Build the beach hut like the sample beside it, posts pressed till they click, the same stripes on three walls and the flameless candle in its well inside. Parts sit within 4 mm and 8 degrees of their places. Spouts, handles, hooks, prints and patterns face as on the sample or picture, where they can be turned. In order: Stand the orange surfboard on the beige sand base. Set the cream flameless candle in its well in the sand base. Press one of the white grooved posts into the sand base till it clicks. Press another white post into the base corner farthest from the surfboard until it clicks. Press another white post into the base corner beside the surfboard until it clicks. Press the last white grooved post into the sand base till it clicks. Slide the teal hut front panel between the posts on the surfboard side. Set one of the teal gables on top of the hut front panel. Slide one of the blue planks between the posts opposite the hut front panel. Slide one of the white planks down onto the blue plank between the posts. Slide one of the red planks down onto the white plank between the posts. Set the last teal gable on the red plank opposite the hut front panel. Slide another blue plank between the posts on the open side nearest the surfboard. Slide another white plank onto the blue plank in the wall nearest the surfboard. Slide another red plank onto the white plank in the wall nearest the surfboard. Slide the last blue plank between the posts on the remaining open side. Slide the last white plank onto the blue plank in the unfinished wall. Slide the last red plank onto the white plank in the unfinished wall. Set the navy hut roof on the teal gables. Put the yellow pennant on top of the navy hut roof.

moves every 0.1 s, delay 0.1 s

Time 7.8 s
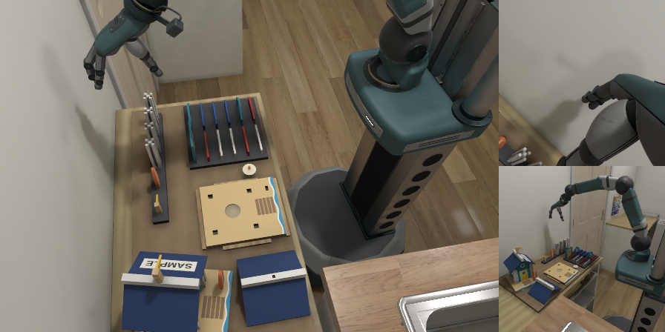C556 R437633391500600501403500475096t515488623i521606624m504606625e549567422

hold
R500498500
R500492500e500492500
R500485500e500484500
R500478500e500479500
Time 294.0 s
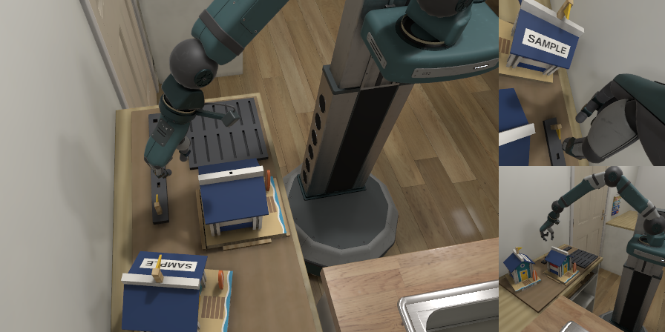C556 R458659356507597522426520436015t515526624i515568625m506544574e541558402

R482509502493518498500
R483512502492518497500
R483517502493517497500
R483522502493516498500
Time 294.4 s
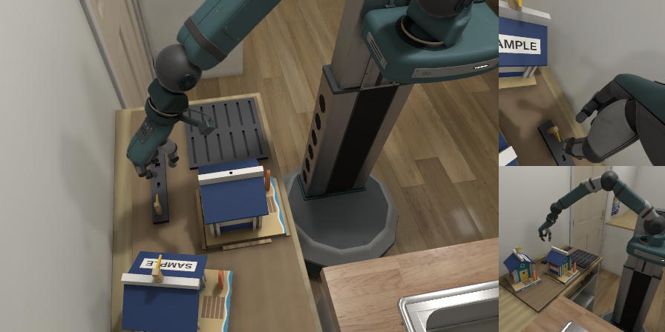C556 R451664356515598508412517455015t515526624i515568625m506544574e536564402

R485531502493515498500
R487538502494513498500
R489543502495511499500
R491544502496509499500
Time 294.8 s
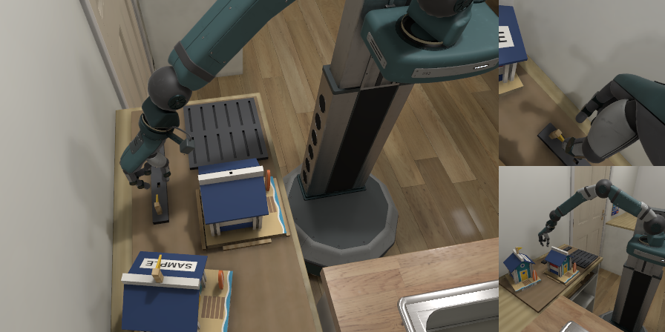C556 R445680356519598497405517472015t515526624i515568625m506544574e529575401

R493540501496508499500
R494535501497507500500
R496526501498505500500
R497517501499503500500
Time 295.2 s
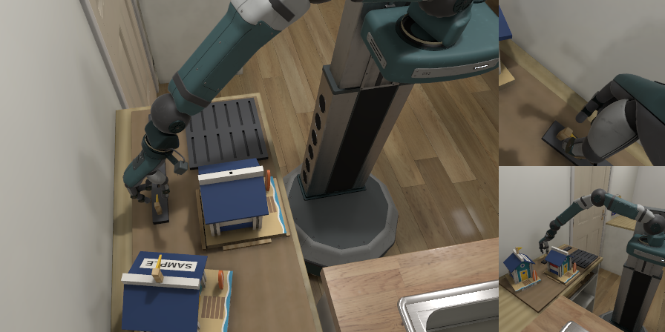C556 R443695356519598490403517481015t515526624i515568625m506544574e525586400

hold
R499502500
R500500500
hold
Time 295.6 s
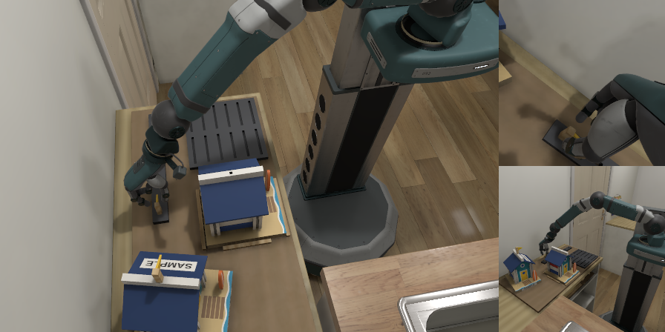C556 R442697357519598490403517482015t515526624i515568625m506544574e524588400

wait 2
R500504500
R500508500
R500510500
R500510500
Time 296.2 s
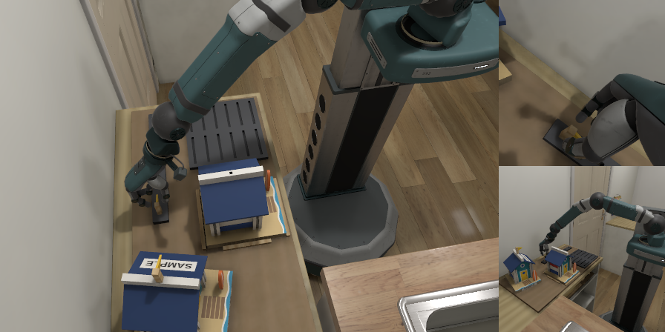C556 R442699357519598490403517482015t515526624i515568625m506544574e524590400

R500510500
R500508500
R500504500
hold
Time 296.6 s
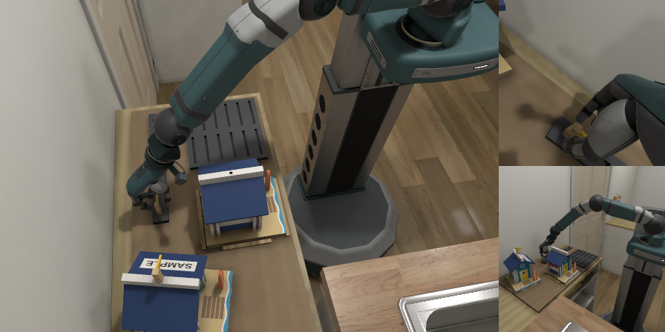C556 R442703357519598490403517482015t515526624i515568625m506544574e523593399

hold
Rt500505500i500496500
hold
Rt500505500
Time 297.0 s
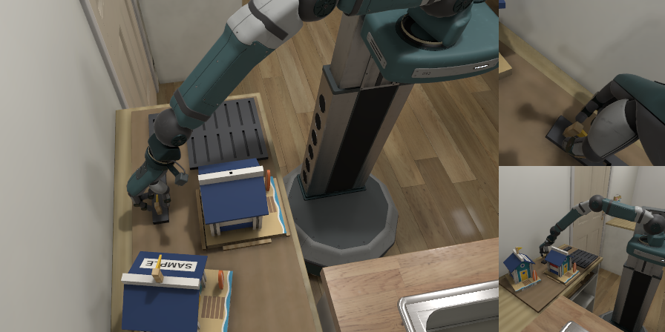C556 R442703357519598490403517482010t515529624i516565625m506544574e523593399

Rt500504500i500496500
Rt500504500i500496500
Rt500504500i500496500
Rt500504500i500496500
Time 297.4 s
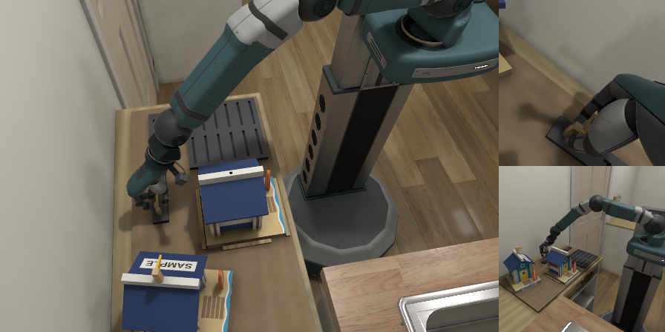C556 R442703357519598490403517482004t515534624i516561625m506544574e523593399

Rt500504500i500496500
Rt500504500i501496500
Rt500503499i500497499m500500499
R500500500500500500500m500500497
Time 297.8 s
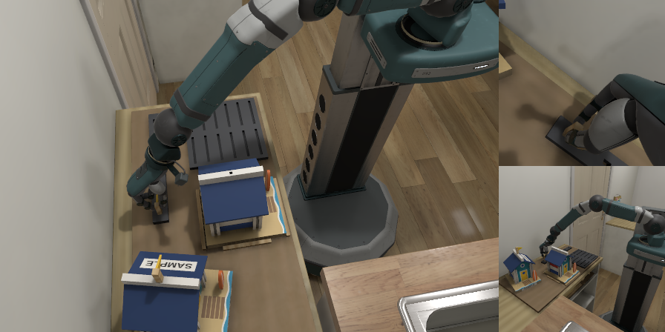C556 R442703357519598490403517482001t515535625i516559626m506544574e523593399

Rt500506498i500495498
Ri501495499m500500497
Rm500500497
hold
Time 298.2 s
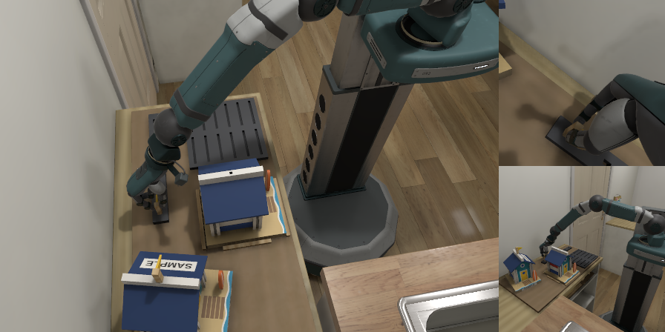C556 R442703357519598490403517482000t515536624i516559626m506544571e523593399

R500497500
R500490500
R501481500
R503471500
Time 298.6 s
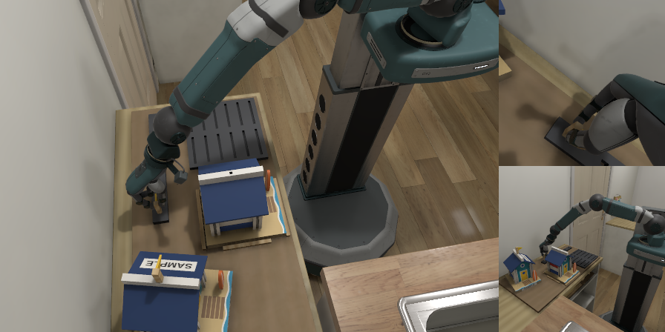C556 R442699357519598490403517482000t515536624i516559626m506544569e524590400

R509463500
R516456500
R521454501499500499500
R524453501
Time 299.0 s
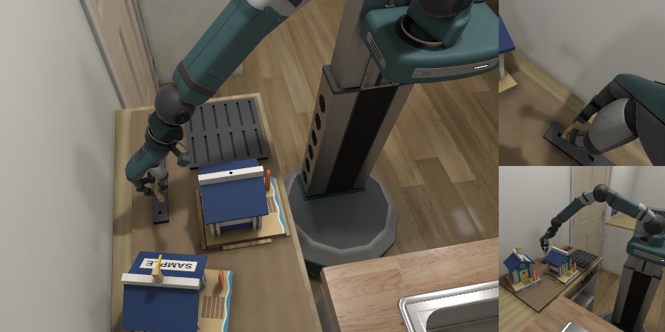C556 R448681357519598489403517482000t515536624i516559626m506544569e530573401

R526454500499501499500
R526454500
R526455501500500499500
R526455501500500499500
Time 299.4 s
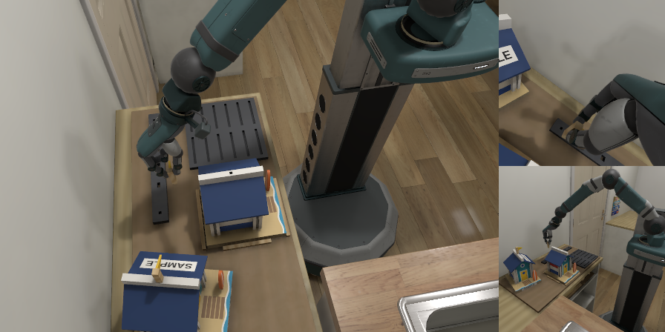C556 R459662357520597487403517482000t515536624i516559626m506544569e541556405

R528458500499500499500
R533463500
R537477501499499498500t501504499m500500499
R538496501
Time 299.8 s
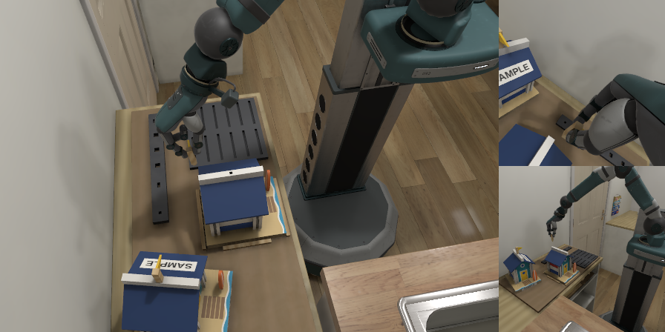C556 R472647358520597486403518481000t515536624i516559626m506544569e554543409

R534512500
R528519500499500499500
R522518500
R515512499500499499500
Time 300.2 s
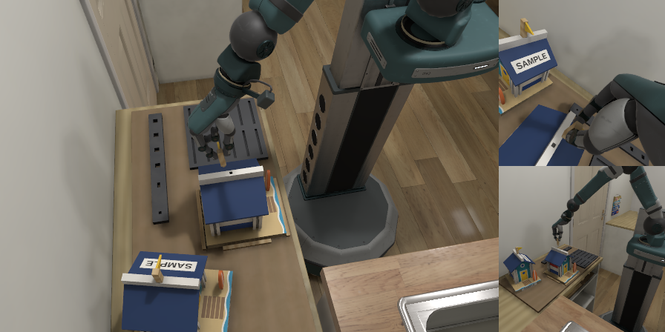C556 R485653358522596484404518481000t515536624i516559626m506544568e559541410

R508507499
hold
hold
hold
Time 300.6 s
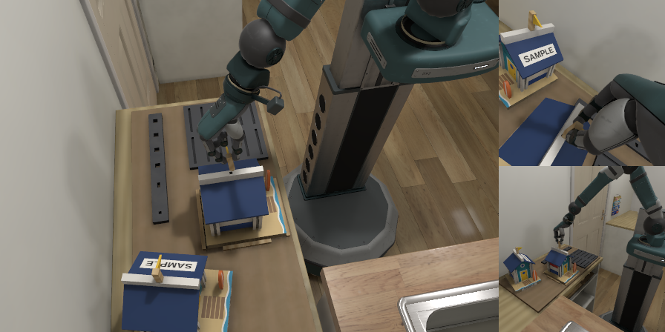C556 R487655358522596485404519480000t515536624i516559626m506544568e559541409

R500501501498502502500
R500502502496503503500
R500502502495504504500
R500502502495504504500
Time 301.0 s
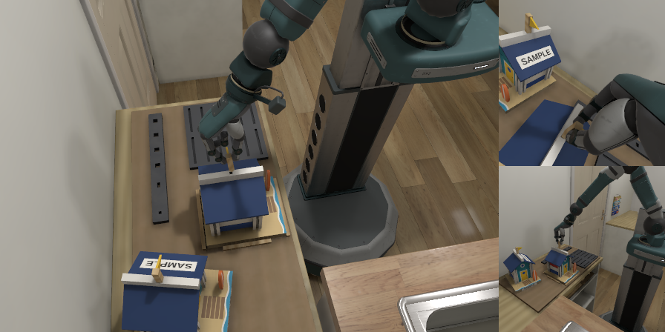C556 R487656358518596480403515483000t515536624i516559626m506544568e559540410

R500504502
R500504501
R500504500
R501504500
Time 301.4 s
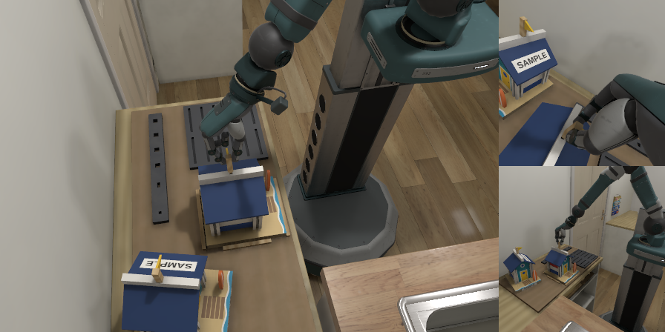C556 R487657358516596477402512485000t515536624i516559626m506544568e559540410

R501503499
R501502498500499501500
R501502497
R502502497
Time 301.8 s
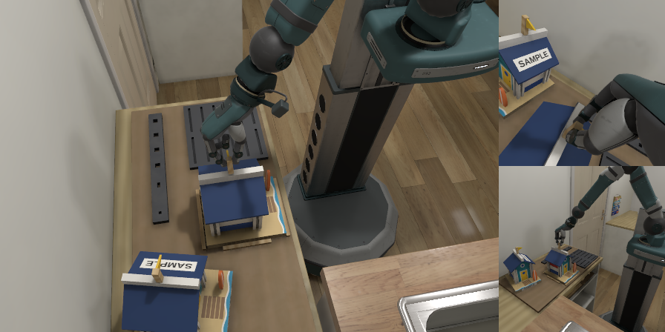C556 R487658358515596477402512484000t515536624i516559626m506544568e558541409

R502502498
R501502500500500500500
hold
hold
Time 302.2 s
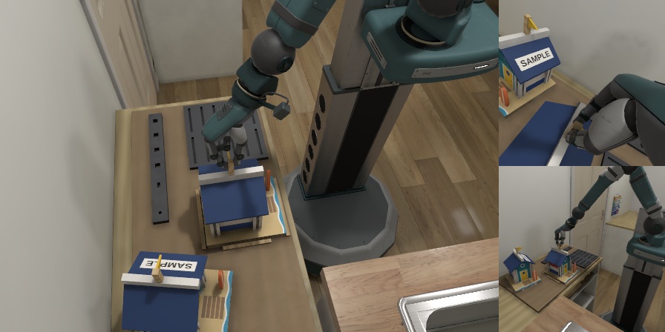C556 R487659357515596477402511483000t515536624i516559626m506544568e558541409

hold
Rt501502499i500497499
Rt501500500i500499500
Rt500498500i500502500
Rt500496500i500505500
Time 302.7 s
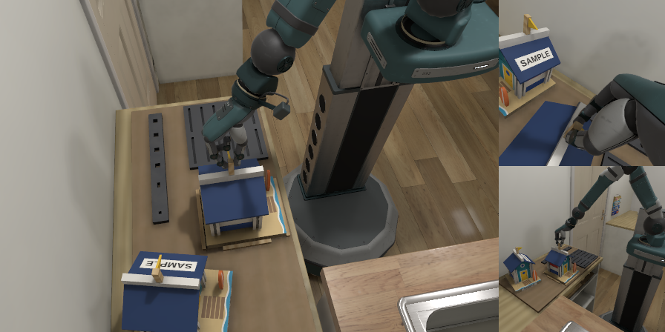C556 R487659357515596477402511483001t516535624i516559626m506544568e558541409

Rt499490500i499510500m500500501
Ri499509500m500499503
Rt500494500i500505500m500499504
Ri500501500
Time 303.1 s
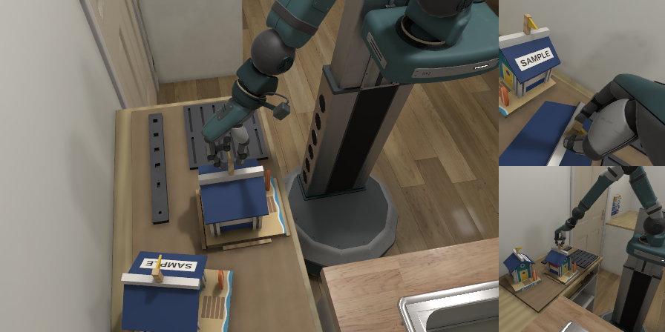C556 R487659357515596477402512483014t515526625i515568626m506543570e558541409

Rm500500502
Rm500501502
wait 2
R500493500
R500486500
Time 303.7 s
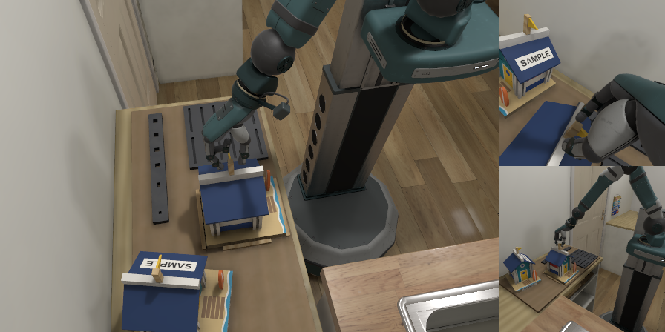C556 R487659357515596477402512483016t515525624i516569626m506544574e559541409

R502478501
R504473503t500495500i500505500
R511471507t500483500i500517500
R519474512
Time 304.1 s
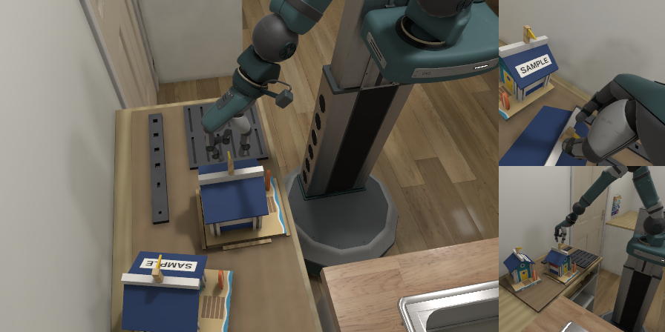C556 R489649358515596477402511483019t515523624i516571626m506544574e566536413

R526478518
R530481521
R528485519500501499500t500498500
R523488515
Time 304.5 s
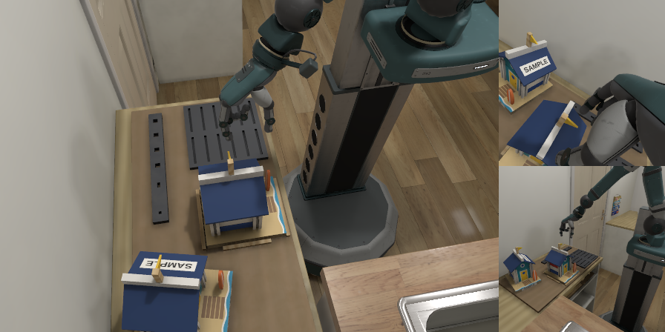C556 R500640366515596477402511484041t515509624i515585626m506544574e579530422

R516492510
R510495507
hold
R501499501
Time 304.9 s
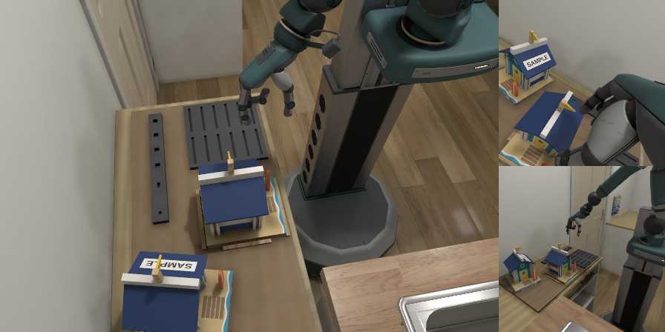C556 R506637370515596477402512485042t515508625i515585626m506544574e585528425

hold
hold
hold
hold
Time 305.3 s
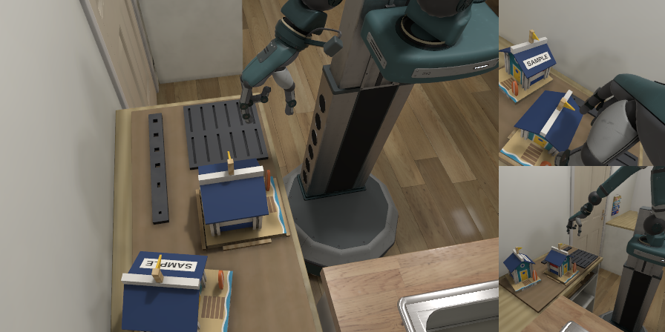C556 R506637370515596477402512485042t515508625i515585626m506544574e585528425

hold
hold
hold
hold
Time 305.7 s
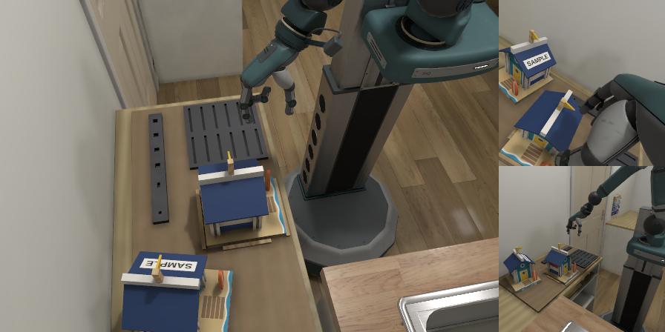C556 R506637370515596477402512485042t515508625i515585626m506544574e585528425

done
